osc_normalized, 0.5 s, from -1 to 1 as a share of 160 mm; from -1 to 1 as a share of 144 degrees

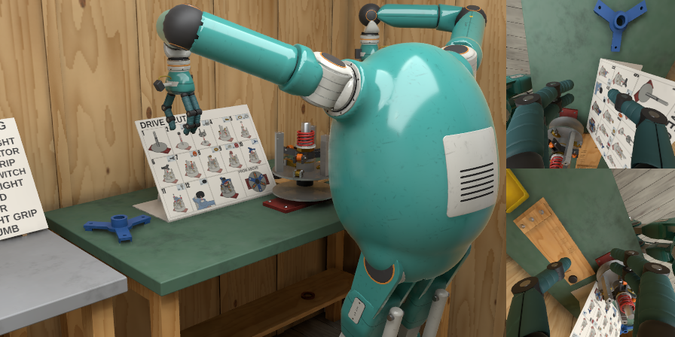R 401 -294 311, 0 0 -100, -93 37 0, 58, tips 0 -38 145, 12 37 147, -12 37 146. L 414 381 274, 0 -1 -100, 98 21 0, 50, tips 0 34 145, 12 -32 147, -12 -33 147. Base. Camera -1029 1179 604, 79 -56 -26, -58 -81 -1

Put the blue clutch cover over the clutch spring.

[0.000, 0.000, 0.000, 0.000, 0.000, 0.000, 0.07, 0.000, 0.000, 0.000, 0.000, 0.000, 0.000, 0.000, 0.000, 0.000, 0.196, 0.473, -0.581, 0.004, 0.000, -0.025, 0.08, 0.000, 0.000, 0.000, 0.000, 0.000, 0.000, 0.000, 0.000, 0.000, 0.000, 0.000, 0.000]
